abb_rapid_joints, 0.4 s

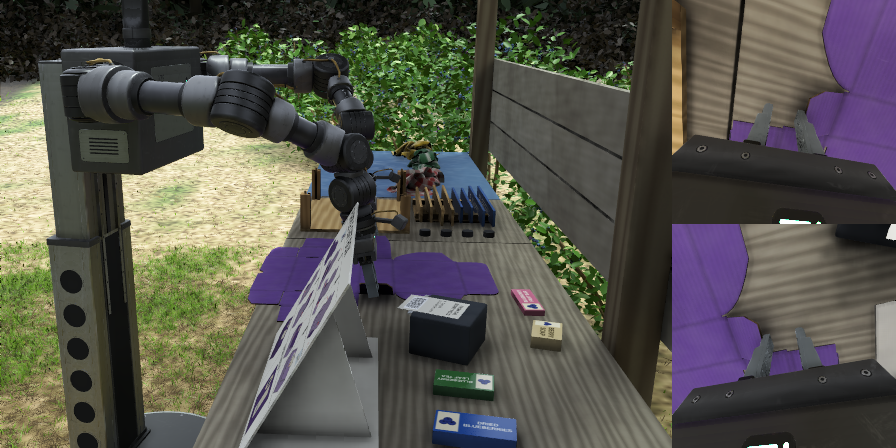R joints 92 20 -121 73 -53 1 -42, 655 -221 49, 21 2 -98, 14 -99 1, 33. L joints 93 20 -121 89 -58 -9 -12, 590 198 45, 21 4 -98, 15 -99 -1, 32. Torso joints 788. Base. Camera 863 -1569 562, -20 94 -27, 98 21 1
T_ROB_R: MoveAbsJ [92.4,19.9,-121.4,73.2,-53.1,1.0,-42.1], vmax, fine, tool0;
T_ROB_R: g_MoveTo 32.7;
T_ROB_L: MoveAbsJ [93.3,20.1,-120.8,89.5,-58.4,-9.0,-11.9], vmax, fine, tool0;
T_ROB_L: g_MoveTo 32.0;
Set_torso [787.7];
Set_base [0.0,0.0,0.0];

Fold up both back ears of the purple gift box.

T_ROB_R: MoveAbsJ [95.2,19.7,-120.5,84.8,-51.0,-9.4,-33.4], vmax, fine, tool0;
T_ROB_R: g_MoveTo 34.0;
T_ROB_L: MoveAbsJ [95.9,15.3,-120.3,94.2,-59.7,-16.0,-3.2], vmax, fine, tool0;
T_ROB_L: g_MoveTo 33.6;
Set_torso [784.7];
